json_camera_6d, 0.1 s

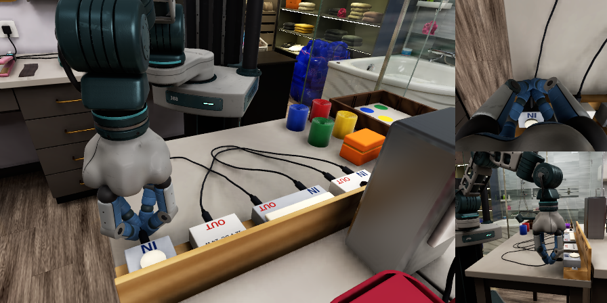R -131 107 413, -5 84 54, 95 21 -24, 0, tips 0 -6 159, 10 0 160, 0 12 156, -13 0 157. Base. Camera 360, 5 -85 -53
{"arm": {"position": [-0.131, 0.107, 0.413], "rotation": [0.313, -0.499, 0.808, 0.948, 0.213, -0.236], "gripper": 0.000, "thumb": [0.000, -0.006, 0.159], "index": [0.010, 0.000, 0.160], "middle": [0.000, 0.012, 0.156], "ring": [-0.013, 0.000, 0.157]}, "base": [0.000, 0.000, 0.000]}

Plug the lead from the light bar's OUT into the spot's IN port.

{"arm": {"position": [-0.124, 0.110, 0.405], "rotation": [0.305, -0.488, 0.818, 0.951, 0.202, -0.234], "gripper": 0.000, "thumb": [0.000, 0.021, 0.142], "index": [-0.027, 0.000, 0.132], "middle": [0.000, -0.017, 0.137], "ring": [0.017, 0.000, 0.136]}, "base": [0.000, 0.000, 0.000]}
